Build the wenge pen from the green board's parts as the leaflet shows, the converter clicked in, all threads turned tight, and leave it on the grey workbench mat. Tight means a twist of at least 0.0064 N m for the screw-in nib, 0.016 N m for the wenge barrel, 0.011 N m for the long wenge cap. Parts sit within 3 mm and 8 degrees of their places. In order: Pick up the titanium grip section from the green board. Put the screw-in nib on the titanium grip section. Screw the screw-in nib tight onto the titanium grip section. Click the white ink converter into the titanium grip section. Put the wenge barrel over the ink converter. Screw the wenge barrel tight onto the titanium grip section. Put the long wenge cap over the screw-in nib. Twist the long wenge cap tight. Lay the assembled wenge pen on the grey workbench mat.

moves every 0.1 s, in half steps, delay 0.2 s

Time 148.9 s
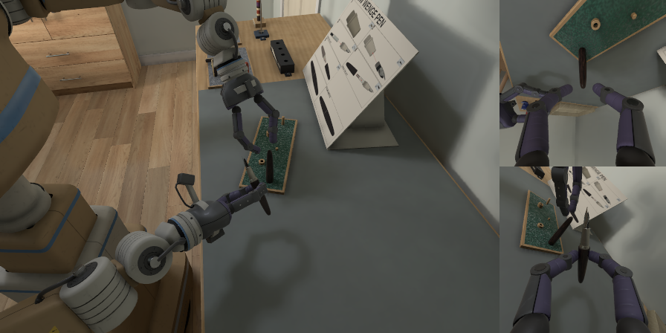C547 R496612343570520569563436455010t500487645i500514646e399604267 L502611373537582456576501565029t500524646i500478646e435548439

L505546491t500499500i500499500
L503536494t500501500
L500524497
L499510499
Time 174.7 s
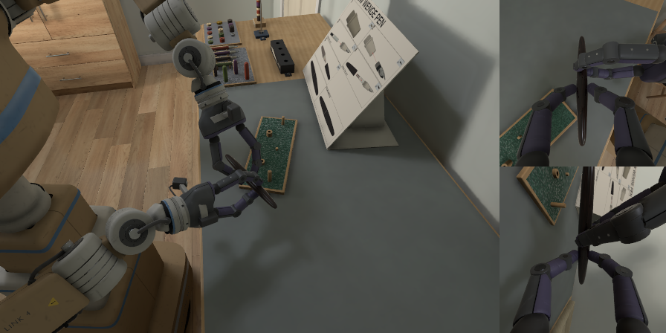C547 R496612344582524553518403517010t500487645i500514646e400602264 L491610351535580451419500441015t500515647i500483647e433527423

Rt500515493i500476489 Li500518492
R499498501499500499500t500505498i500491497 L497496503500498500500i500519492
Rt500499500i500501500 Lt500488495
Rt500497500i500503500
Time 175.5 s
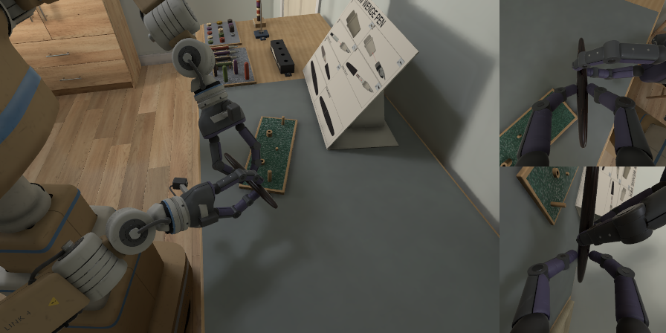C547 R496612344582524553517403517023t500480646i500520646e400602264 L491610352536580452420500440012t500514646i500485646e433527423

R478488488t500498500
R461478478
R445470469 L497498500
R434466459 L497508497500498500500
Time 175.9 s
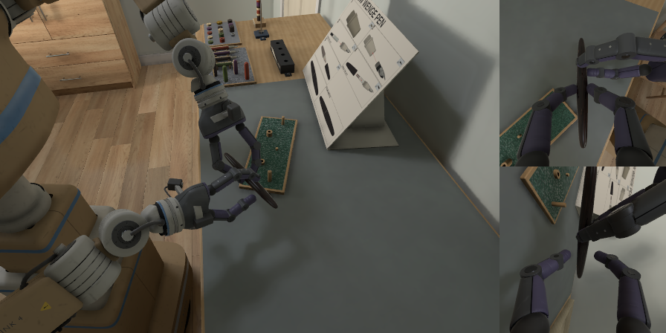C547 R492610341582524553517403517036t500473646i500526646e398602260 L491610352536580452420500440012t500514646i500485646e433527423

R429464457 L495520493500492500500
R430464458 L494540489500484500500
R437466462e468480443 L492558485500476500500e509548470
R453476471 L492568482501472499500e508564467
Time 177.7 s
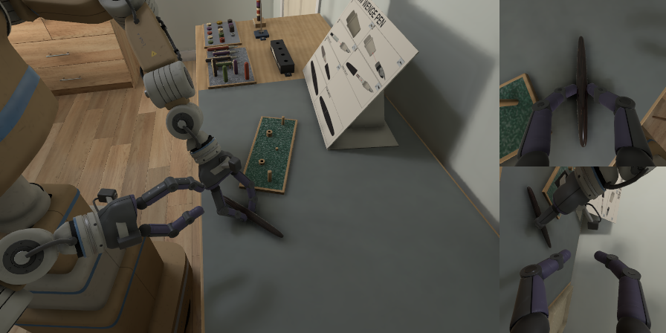C547 R471600328582524553517403517036t500473646i500526646e385598242 L490636346547580463438500422012t500514646i500485646e435548414

Lt500503500i500497500
L497500500t500505500i500495500
L497498500500502500500t500518500i500484500
Lt500521500i500482500
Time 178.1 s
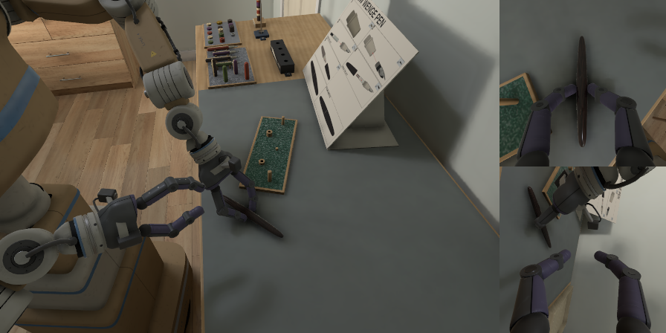C547 R472600328582524553517403517036t500473646i500526646e385598242 L490636346547580463439500421017t500516645i500482646e435548413

Lt500519500i500482500
L496486504t500511499i500487499
L496474504t500499501i500492500
L495460506t500494501i500502501
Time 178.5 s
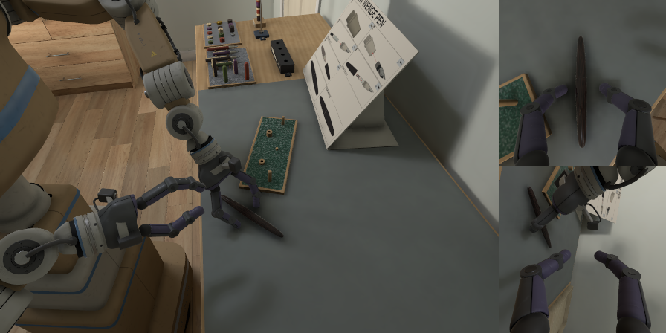C547 R472600328582524553517403517036t500473646i500526646e385598242 L490635346547580463438500422057t500538645i500464646e435548414

L489452509i500507501
L480440517t500496500i500508501
L471430523
L466424526i500503500
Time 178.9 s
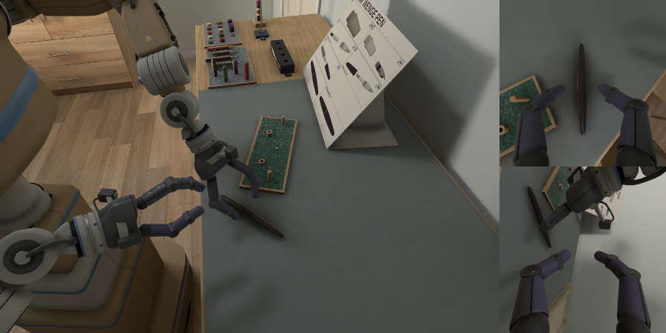C547 R472600328582524553517403517036t500473646i500526646e385598242 L488626348547580463438500422049t500532646i500467647e435540418

L464426527
L471442523
L481460515
L492480509
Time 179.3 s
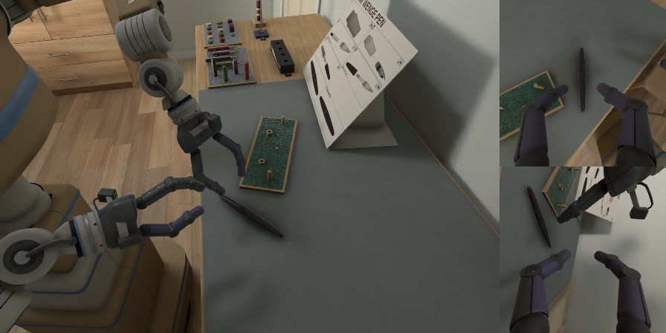C547 R471600328582524553517403517036t500473646i500526646e385598242 L482612353547580463438500422045t500531646i500469647e434529425

L496492504
hold
hold
hold
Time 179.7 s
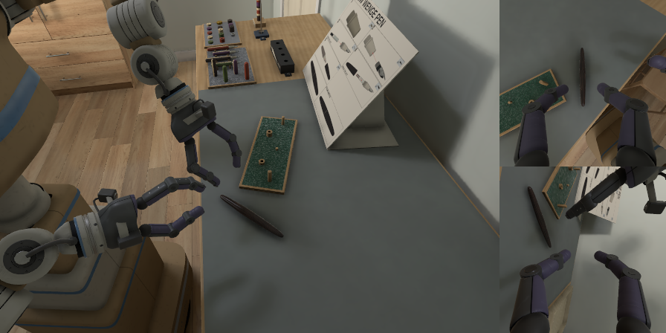C547 R472600328582524553517403517036t500473646i500526646e385598242 L481610354547580463438500422045t500531646i500469647e433527427

hold
hold
hold
hold
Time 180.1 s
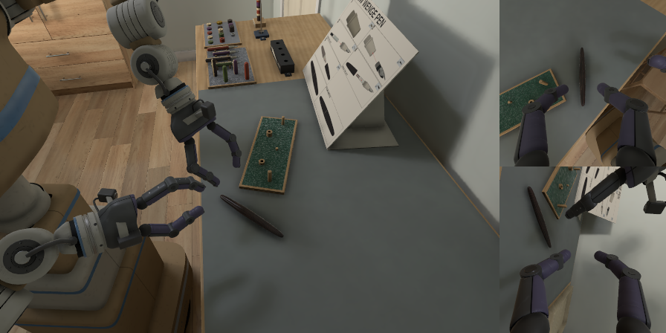C547 R472600328582524553517403517036t500473646i500526646e385598242 L481610354547580463438500422045t500531646i500469647e433527427

hold
hold
hold
hold
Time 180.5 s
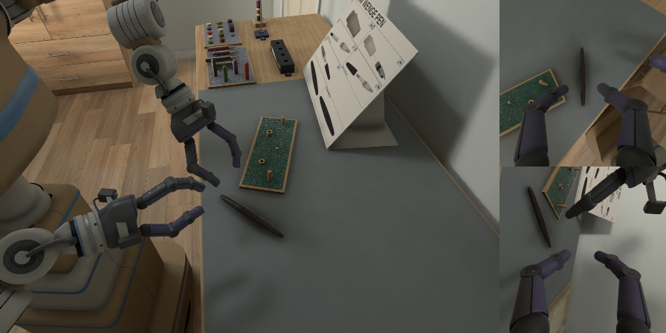C547 R472600328582524553517403517036t500473646i500526646e385598242 L481610354547580463438500422045t500531646i500469647e433527427

done
